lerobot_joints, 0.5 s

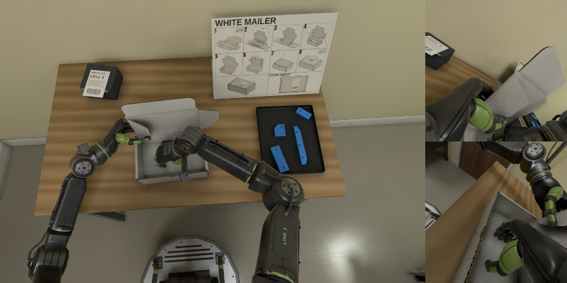R joints 65 23 -72 86 79 -69 -27, 479 -9 22, -1 -14 -99, 11 98 -14, 56, tips 15 12 124, 21 83 125, 4 82 125, -13 83 121, -28 85 109. L joints 26 26 -23 92 82 -36 37, 571 65 131, 6 -98 -18, -100 -6 0, 26, tips 15 -16 124, 21 -57 125, 4 -58 125, -12 -56 122, -28 -57 109. Torso joints 426. Base. Camera 207 -127 938, 35 -3 -93, -7 -100 0
{"right_j1.pos": 65.0, "right_j2.pos": 22.9, "right_j3.pos": -72.4, "right_j4.pos": 85.8, "right_j5.pos": 79.0, "right_j6.pos": -69.0, "right_j7.pos": -27.1, "right_grip.pos": 58, "right_thumb_x.pos": 15.1, "right_thumb_y.pos": 11.7, "right_thumb_z.pos": 124.2, "right_index_x.pos": 21.1, "right_index_y.pos": 83.1, "right_index_z.pos": 125.1, "right_middle_x.pos": 3.8, "right_middle_y.pos": 81.6, "right_middle_z.pos": 125.4, "right_ring_x.pos": -12.6, "right_ring_y.pos": 82.6, "right_ring_z.pos": 121.3, "right_little_x.pos": -27.6, "right_little_y.pos": 84.6, "right_little_z.pos": 109.5, "left_j1.pos": 26.4, "left_j2.pos": 25.7, "left_j3.pos": -22.8, "left_j4.pos": 91.9, "left_j5.pos": 82.2, "left_j6.pos": -36.1, "left_j7.pos": 36.9, "left_grip.pos": 27, "left_thumb_x.pos": 14.7, "left_thumb_y.pos": -16.3, "left_thumb_z.pos": 124.3, "left_index_x.pos": 20.9, "left_index_y.pos": -57.0, "left_index_z.pos": 124.8, "left_middle_x.pos": 3.9, "left_middle_y.pos": -57.6, "left_middle_z.pos": 124.8, "left_ring_x.pos": -12.3, "left_ring_y.pos": -56.4, "left_ring_z.pos": 121.9, "left_little_x.pos": -27.6, "left_little_y.pos": -56.7, "left_little_z.pos": 109.1, "t1.pos": 425.6, "forward.pos": 0.0, "left.pos": 0.0, "turn_left.pos": 0.0}

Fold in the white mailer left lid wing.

{"right_j1.pos": 64.8, "right_j2.pos": 22.4, "right_j3.pos": -73.3, "right_j4.pos": 85.0, "right_j5.pos": 78.1, "right_j6.pos": -69.4, "right_j7.pos": -26.7, "right_grip.pos": 63, "right_thumb_x.pos": 15.2, "right_thumb_y.pos": 11.8, "right_thumb_z.pos": 124.2, "right_index_x.pos": 21.6, "right_index_y.pos": 91.2, "right_index_z.pos": 125.8, "right_middle_x.pos": 3.4, "right_middle_y.pos": 82.9, "right_middle_z.pos": 126.0, "right_ring_x.pos": -12.5, "right_ring_y.pos": 82.8, "right_ring_z.pos": 121.3, "right_little_x.pos": -28.0, "right_little_y.pos": 84.8, "right_little_z.pos": 109.0, "left_j1.pos": 26.9, "left_j2.pos": 25.3, "left_j3.pos": -23.0, "left_j4.pos": 91.3, "left_j5.pos": 82.0, "left_j6.pos": -36.1, "left_j7.pos": 36.9, "left_grip.pos": 0, "left_thumb_x.pos": 15.8, "left_thumb_y.pos": -43.1, "left_thumb_z.pos": 119.4, "left_index_x.pos": 19.9, "left_index_y.pos": -36.2, "left_index_z.pos": 118.1, "left_middle_x.pos": 4.6, "left_middle_y.pos": -45.2, "left_middle_z.pos": 121.8, "left_ring_x.pos": -12.1, "left_ring_y.pos": -52.9, "left_ring_z.pos": 120.8, "left_little_x.pos": -27.6, "left_little_y.pos": -48.8, "left_little_z.pos": 109.1, "t1.pos": 425.3, "forward.pos": 0.0, "left.pos": 0.0, "turn_left.pos": 0.0}
